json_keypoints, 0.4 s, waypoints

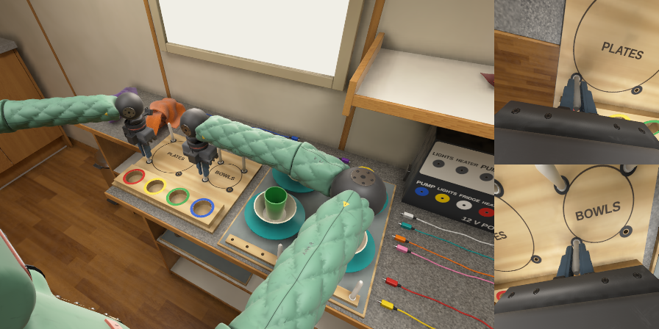R 672 163 56, 0 0 -100, 0 -100 0, 11. L 650 414 56, 0 0 -100, -1 -100 0, 11. Base. Camera 137 -334 765, 62 37 -69, 49 -87 -3
{"right": {"points": [672.0, 162.8, 175.5, 671.6, 178.0, 55.5, 671.6, 147.1, 55.6]}, "left": {"points": [650.8, 414.1, 176.2, 650.1, 398.3, 56.2, 650.3, 429.2, 56.1]}, "base": [0.0, 0.0, 0.000]}

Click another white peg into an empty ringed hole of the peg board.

{"right": {"points": [671.5, 162.7, 177.2, 671.9, 185.6, 57.2, 672.2, 139.7, 57.2]}, "left": {"points": [650.8, 413.6, 176.5, 650.7, 390.8, 56.5, 650.7, 436.7, 56.6]}, "base": [0.1, -0.5, 0.000]}
